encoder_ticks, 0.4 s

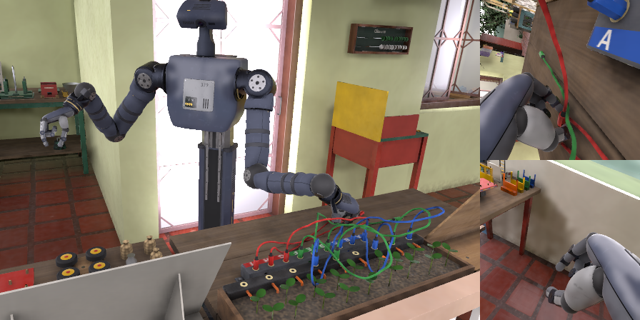R joints -11 37 32 140 31 -89 51, 419 -413 214, 36 16 -92, 74 -65 17, 15, tips 15 25 124, 15 68 126, 6 43 74, -10 40 66, -21 39 59. L joints 20 3 52 92 -65 -101 38, 246 577 15, -47 -15 -87, 42 -91 -7, 9, tips 14 -30 124, 15 -64 125, 7 -44 71, -10 -40 64, -21 -39 58. Torso joints 719. Base. Camera 1451 557 611, -91 -26 -32, -29 96 4
1920,2465,2412,3639,2395,1039,2628,15,15,25,124,15,68,126,6,43,74,-10,40,66,-21,39,59,2272,2086,2643,3099,1313,897,2476,9,14,-30,124,15,-64,125,7,-44,71,-10,-40,64,-21,-39,58,719,0,0,2048

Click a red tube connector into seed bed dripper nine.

1921,2465,2411,3639,2395,1039,2628,15,15,25,124,15,68,126,6,43,74,-10,41,65,-21,39,59,2272,2086,2642,3102,1312,896,2474,1,15,-35,124,16,-58,125,6,-44,73,-10,-40,65,-21,-39,59,719,0,0,2048
